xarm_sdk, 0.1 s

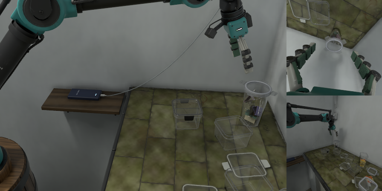R 479 -877 252, 6 -34 -94, 99 17 0, 105. Camera -418 -653 693, 83 9 -55, 11 -99 0
arm.set_servo_cartesian([479.3, -876.6, 251.8, -180.0, 20.1, 99.6])
arm.set_gripper_position(773)

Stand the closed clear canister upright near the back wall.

finish()
